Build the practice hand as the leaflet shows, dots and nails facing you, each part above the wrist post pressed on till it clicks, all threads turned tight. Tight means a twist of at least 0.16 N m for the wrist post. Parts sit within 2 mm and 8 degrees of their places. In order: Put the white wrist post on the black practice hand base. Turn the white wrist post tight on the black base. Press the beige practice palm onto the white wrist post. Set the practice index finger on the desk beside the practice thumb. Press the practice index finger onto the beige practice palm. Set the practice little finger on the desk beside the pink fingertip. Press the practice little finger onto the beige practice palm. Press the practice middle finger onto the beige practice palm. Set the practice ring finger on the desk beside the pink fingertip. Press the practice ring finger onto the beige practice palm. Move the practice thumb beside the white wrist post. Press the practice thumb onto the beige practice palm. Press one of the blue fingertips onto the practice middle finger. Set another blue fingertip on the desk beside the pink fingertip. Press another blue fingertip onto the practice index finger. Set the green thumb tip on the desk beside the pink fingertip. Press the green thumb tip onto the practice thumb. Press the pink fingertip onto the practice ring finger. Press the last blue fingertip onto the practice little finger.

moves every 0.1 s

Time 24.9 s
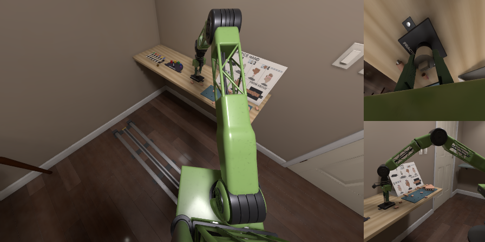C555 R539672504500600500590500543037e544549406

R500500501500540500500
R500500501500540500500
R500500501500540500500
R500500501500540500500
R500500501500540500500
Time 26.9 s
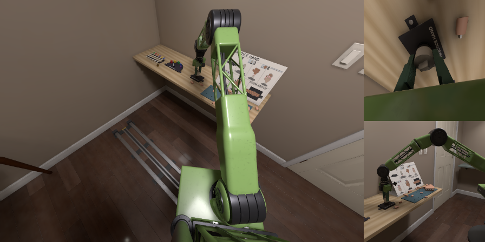C555 R539672505500600500415500447037e544550406

R500500500500528500508
hold
R500500500500491500500
R500500500500473500500
R500500500500463500500
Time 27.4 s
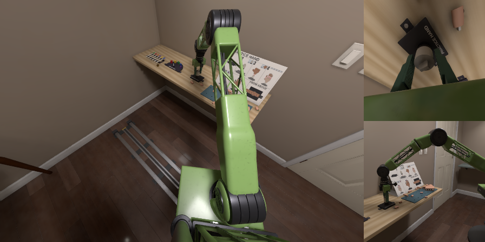C555 R539672505500600500412500452045e544550406

R500500500500460500500
R500499500500459500500
R500499500500460500500
R500500500500460500500
R500501500500460500500
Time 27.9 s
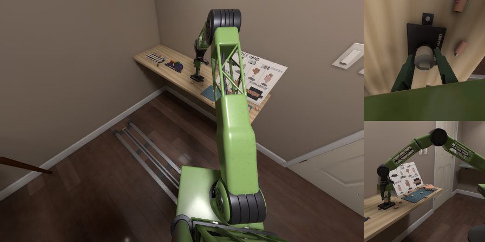C555 R539672505500600500470500405045e544549406

R500500500500460500500
R500500500500460500500
R500500500500460500500
R500500500500460500500
R500500500500461500500
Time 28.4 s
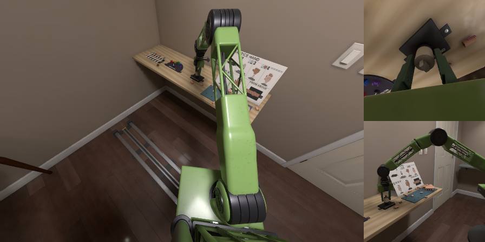C555 R539672505500600500544500410045e544549406

R500500500500461500500
R500500500499460500500
R500500500499460500500
R500500500500460500500
R500500500500460500500
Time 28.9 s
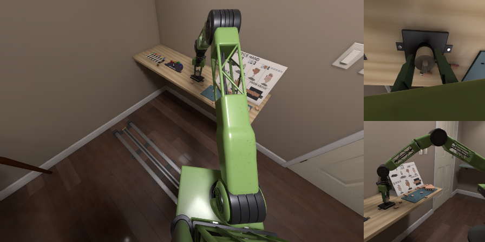C555 R539672505500600500594500465045e544549406

R500500500500460500500
R500501500500460500500
R500499500500460500500
R500499500500460500500
R500500500500460500500
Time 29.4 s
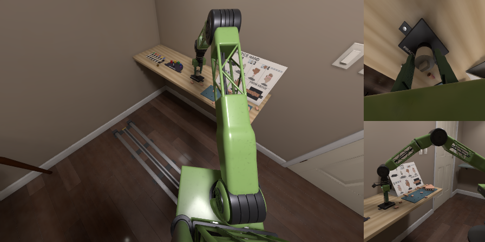C555 R539672505500600500595500532045e544549406

R500500500500460500500
R500500500500461500500
R500500500500461500500
R500500500500460500500
R500500500500460500500
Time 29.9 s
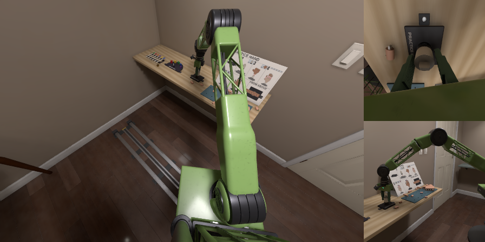C555 R539672505500600500540500592045e544549406

R500500500500460500500
R500500500500460500500
R500500500500460500500
R500500500500460500500
R500500500500460500500
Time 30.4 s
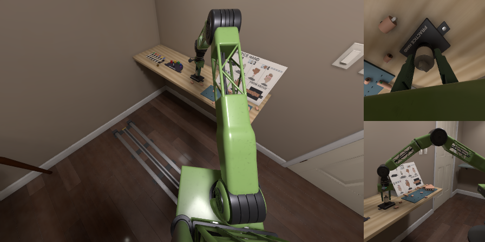C555 R539672505500600500466500594045e544549406

R500500500500460500500
R500500500500460500500
R500500500500461500500
R500500500500461500500
R500500500500461500487
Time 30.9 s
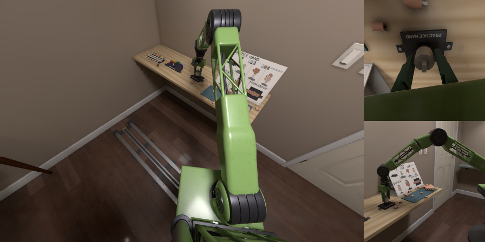C555 R539672505500600500414500552045e544549406

R500500500500472500500
R500500500500486500500
R500500500500495500500
hold
hold
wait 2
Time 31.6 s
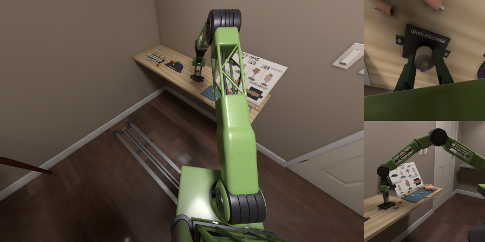C555 R539672505500600500402500519036e544549406

R500500500500517500500
R500500500500534500500
R500500500500540500500
R500500500500540500500
R500500500500540500500
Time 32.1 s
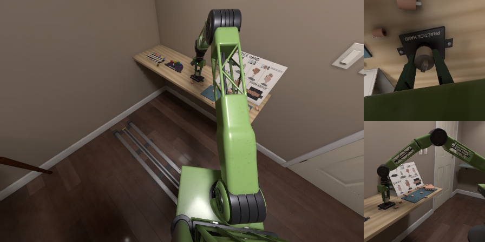C555 R539672505500600500427500568036e544549406

R500500500500541500500
R500500500500541500500
R500500500500540500500
R500500500500540500500
R500500500500540500500
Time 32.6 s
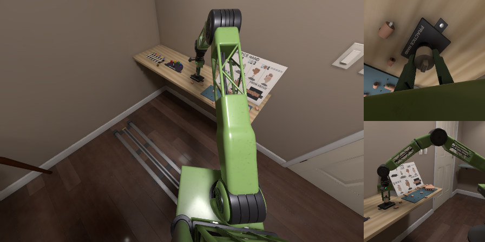C555 R539672504500600500494500600036e544549406

R500500500500540500500
R500500500500541500500
R500500500500541500500
R500500500500540500500
R500500500500540500500
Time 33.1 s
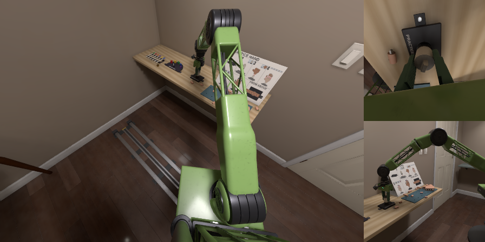C555 R539672504500600500565500576036e544549406

R500500500500541500500
R500500501500541500500
R500500501500540500500
R500500501500540500500
R500500501500540500500
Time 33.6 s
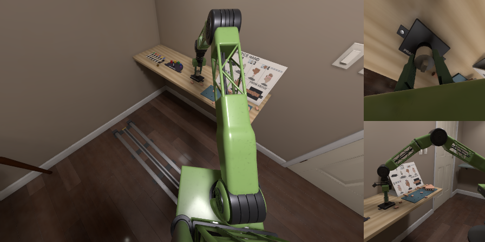C555 R539672504500600500599500517036e544549406

R500500501500540500500
R500500501500541500500
R500500501500541500500
R500500501500540500500
R500500501500540500500
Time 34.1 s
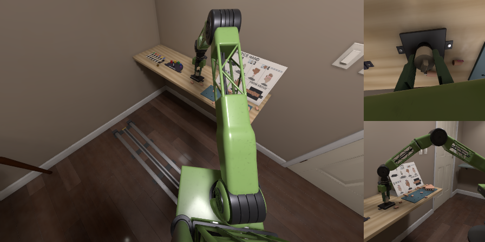C555 R539672504500600500578500438036e544549406

R500500501500540500500
R500500500500541500500
R500500500500541500500
R500500500500540500500
R500500500500540500500
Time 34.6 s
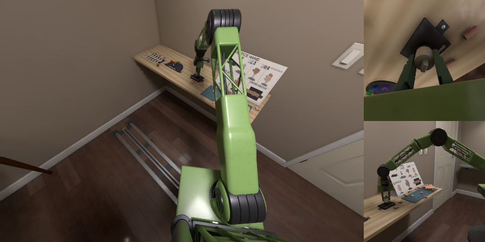C555 R539673504500600500513500401036e544549406

R500500500500540500500
R500500500500540500500
R500500500500541500500
R500500500500541500500
R500500500500540500500
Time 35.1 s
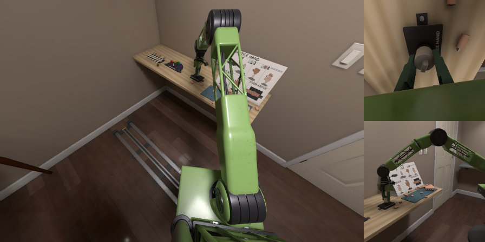C555 R539673505500600500440500420036e544550406

R500500500500540500500
R500500500500541500500
R500500500500535500510
R500500500500518500508
R500500500500499500500
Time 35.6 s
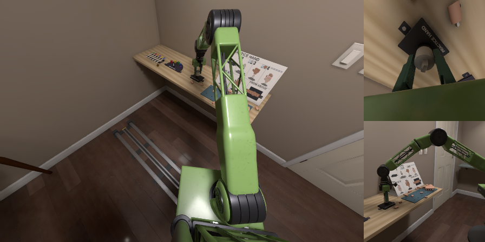C555 R539673505500600500405500469045e544550406

R500500500500480500500
R500500500500466500500
R500500500500460500500
R500500500500460500500
R500500500500460500500
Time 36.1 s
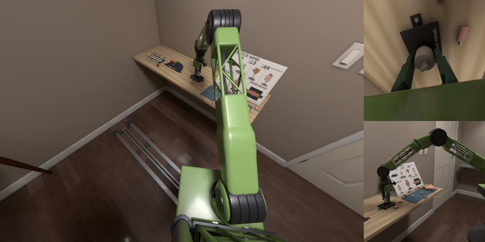C555 R539673505500600500437500422045e544550406

R500500500500460500500
R500500500500460500500
R500500500500460500500
R500500500500460500500
R500500500500460500500
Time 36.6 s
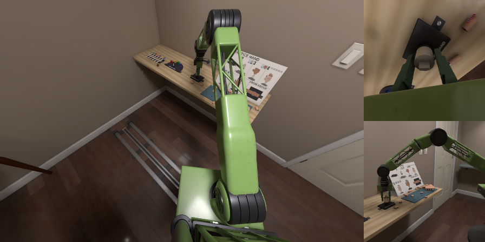C555 R539673505500600500509500400045e544550406

R500500500500460500500
R500500500500460500500
R500500500500460500500
R500500500500461500500
R500500500500461500500
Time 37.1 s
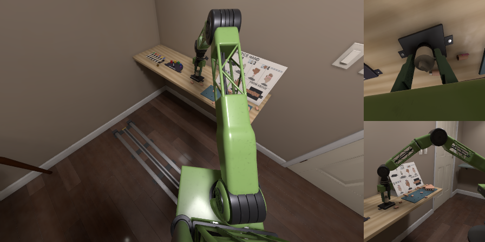C555 R539673505500600500575500433045e544549406

R500500500500460500500
R500500500500460500500
R500500500500460500500
R500500500500460500500
R500500500500460500500
